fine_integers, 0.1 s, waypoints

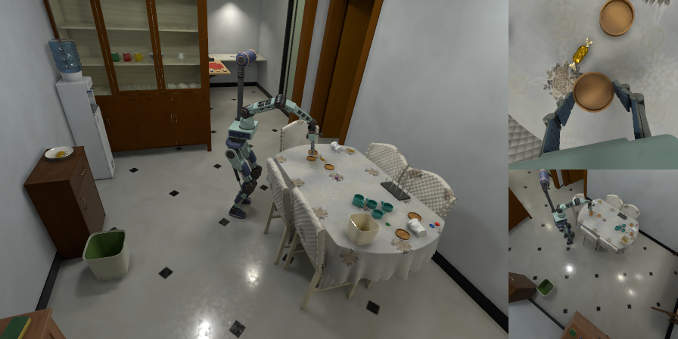R 655 5 857, 21 1 -98, -1 -100 -1, 86. Base. Camera 562 -2217 2031, -16 82 -55, 97 23 6
65462,468,85704,-31160,198,-3273,8615,0,0,0

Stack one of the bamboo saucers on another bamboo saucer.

65349,259,85019,-31246,200,-3323,8040,6,25,0
